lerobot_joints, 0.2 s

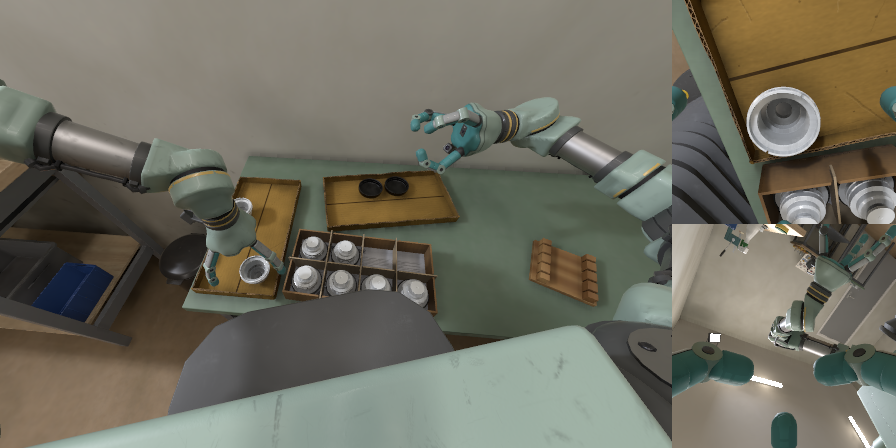R joints 57 68 -58 92 -36 82 -23, 460 -239 310, 0 100 0, -100 0 0, 44, tips 0 -30 133, 26 15 133, -26 15 133. L joints 111 27 -129 126 -108 66 75, 385 127 103, 0 0 -100, 100 0 0, 142, tips 0 79 147, 69 -40 147, -69 -40 147. Torso joints 387. Base. Camera 97 -15 591, 57 -11 -81, -19 -98 0
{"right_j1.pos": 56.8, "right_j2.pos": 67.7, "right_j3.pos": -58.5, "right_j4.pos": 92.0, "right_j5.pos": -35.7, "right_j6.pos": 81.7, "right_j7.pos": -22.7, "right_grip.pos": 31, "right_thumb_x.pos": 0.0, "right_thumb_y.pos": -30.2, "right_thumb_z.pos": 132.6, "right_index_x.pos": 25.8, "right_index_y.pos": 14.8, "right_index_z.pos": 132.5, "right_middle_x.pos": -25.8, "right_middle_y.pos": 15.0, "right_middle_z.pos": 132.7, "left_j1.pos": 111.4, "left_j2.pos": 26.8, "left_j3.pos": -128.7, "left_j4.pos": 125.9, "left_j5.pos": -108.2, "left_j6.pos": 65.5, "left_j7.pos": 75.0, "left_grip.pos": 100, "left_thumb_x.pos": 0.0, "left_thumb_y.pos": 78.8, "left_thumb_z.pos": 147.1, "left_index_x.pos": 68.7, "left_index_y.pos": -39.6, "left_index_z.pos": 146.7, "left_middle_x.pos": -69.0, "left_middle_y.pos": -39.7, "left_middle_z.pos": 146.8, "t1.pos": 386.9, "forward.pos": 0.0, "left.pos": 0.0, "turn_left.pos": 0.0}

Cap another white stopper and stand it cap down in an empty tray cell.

{"right_j1.pos": 56.8, "right_j2.pos": 67.7, "right_j3.pos": -58.5, "right_j4.pos": 92.0, "right_j5.pos": -35.7, "right_j6.pos": 81.7, "right_j7.pos": -22.7, "right_grip.pos": 31, "right_thumb_x.pos": 0.0, "right_thumb_y.pos": -30.0, "right_thumb_z.pos": 132.1, "right_index_x.pos": 25.8, "right_index_y.pos": 15.4, "right_index_z.pos": 132.3, "right_middle_x.pos": -25.8, "right_middle_y.pos": 15.2, "right_middle_z.pos": 132.1, "left_j1.pos": 111.0, "left_j2.pos": 26.7, "left_j3.pos": -128.8, "left_j4.pos": 125.7, "left_j5.pos": -108.6, "left_j6.pos": 65.3, "left_j7.pos": 75.2, "left_grip.pos": 85, "left_thumb_x.pos": 0.0, "left_thumb_y.pos": 67.9, "left_thumb_z.pos": 147.1, "left_index_x.pos": 58.6, "left_index_y.pos": -33.6, "left_index_z.pos": 146.7, "left_middle_x.pos": -59.0, "left_middle_y.pos": -33.7, "left_middle_z.pos": 146.8, "t1.pos": 386.9, "forward.pos": 0.0, "left.pos": 0.1, "turn_left.pos": 0.0}
